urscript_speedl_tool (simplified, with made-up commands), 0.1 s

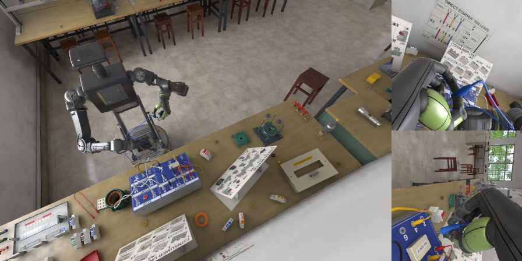R -310 1014 475, 65 70 -29, 47 -8 88, 0, tips 13 39 123, 22 57 126, 4 51 124, -13 48 122, -28 50 109. L -270 830 576, -66 34 -68, -71 4 71, 0, tips 19 -38 106, 20 -58 107, 6 -45 63, -10 -43 56, -22 -41 51. Base. Camera 2018, -4 86 51, 100 4 0

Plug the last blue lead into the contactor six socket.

right: speedl(in_tool([0.025, 0.051, 0.112, -0.04, -0.04, 0.03]), a=5)
right: rq_move(255)
right: set_thumb([0.000, 0.000, 0.000])
right: set_index([0.000, 0.000, 0.000])
right: set_middle([0.000, 0.000, 0.000])
right: set_ring([0.000, 0.000, 0.000])
right: set_little([0.000, 0.000, 0.000])
left: speedl(in_tool([-0.268, 0.020, -0.044, -0.27, -0.11, 0.13]), a=5)
left: rq_move(255)
left: set_thumb([0.000, 0.000, 0.000])
left: set_index([0.000, 0.000, 0.000])
left: set_middle([0.000, 0.000, 0.000])
left: set_ring([0.000, 0.000, 0.000])
left: set_little([0.000, 0.000, 0.000])
set_base([0.000, 0.000, 0.00])
